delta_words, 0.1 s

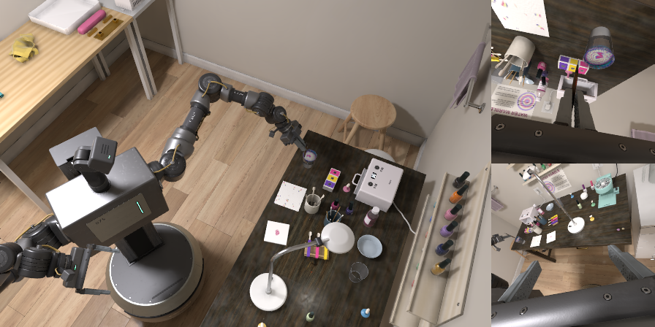R -428 1132 363, 80 60 7, -15 31 -94, 110. L 241 1399 1014, 63 70 -32, 44 1 90, 6. Base. Camera 1583, -1 83 55, 100 2 0

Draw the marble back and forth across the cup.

R right 0 L right 18 down 1 away 18 tipaway 0 close 6
